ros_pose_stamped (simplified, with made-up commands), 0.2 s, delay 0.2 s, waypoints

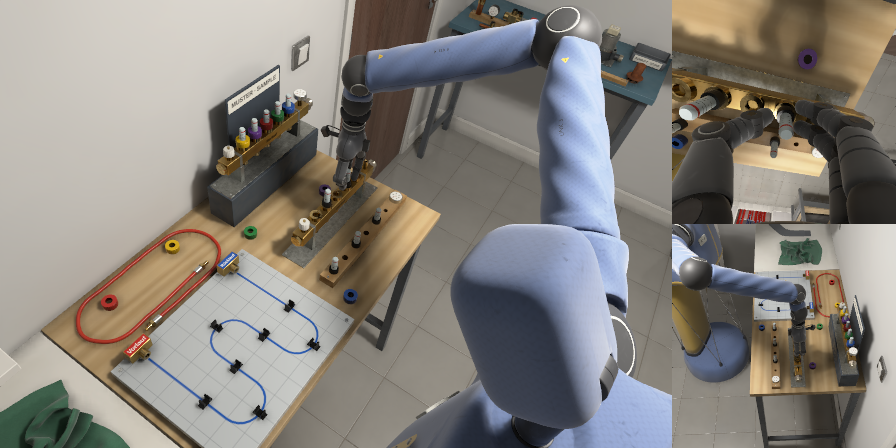R 782 -488 133, 0 -1 -100, 41 -91 1, 27, tips 0 -26 177, 15 24 178, -15 25 178. Camera 85 301 1118, 45 -49 -75, -67 -74 9
pose: {position: {x: 0.7823, y: -0.4881, z: 0.1334}, orientation: {x: 0.978, y: 0.207, z: -0.002, w: 0.003}}
gripper: {position: 0.0272}
thumb: {thumb_x: 0.0000, thumb_y: -0.0256, thumb_z: 0.1765}
index: {index_x: 0.0152, index_y: 0.0238, index_z: 0.1783}
middle: {middle_x: -0.0152, middle_y: 0.0245, middle_z: 0.1780}

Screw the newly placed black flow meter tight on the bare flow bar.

pose: {position: {x: 0.7825, y: -0.4879, z: 0.1334}, orientation: {x: 0.978, y: 0.208, z: -0.002, w: 0.003}}
gripper: {position: 0.0250}
thumb: {thumb_x: 0.0000, thumb_y: -0.0231, thumb_z: 0.1765}
index: {index_x: 0.0152, index_y: 0.0208, index_z: 0.1783}
middle: {middle_x: -0.0152, middle_y: 0.0230, middle_z: 0.1779}
